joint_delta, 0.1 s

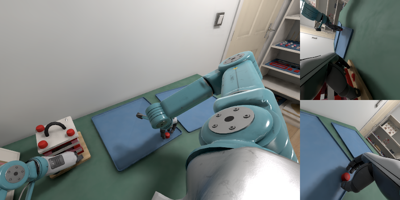R joints 60 89 -90 128 44 -92 150, 278 -496 29, 0 0 -100, -16 -99 0, 36, tips 15 21 124, 24 72 125, 6 72 126. L joints 71 -6 -84 51 92 -38 -82, 540 -167 23, 46 -22 -86, 40 92 -2, 47, tips 10 -5 123, 13 -89 125, 6 -43 73. Torso joints 290. Base. Head -59 37. Camera 118 -74 559, 41 -68 -60, -86 -52 0

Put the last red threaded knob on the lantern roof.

R494492496491494506505501t500500500i500500500m500500500 L496494497486501496495499t506500501i503502500m500500499 B500500500 E501500
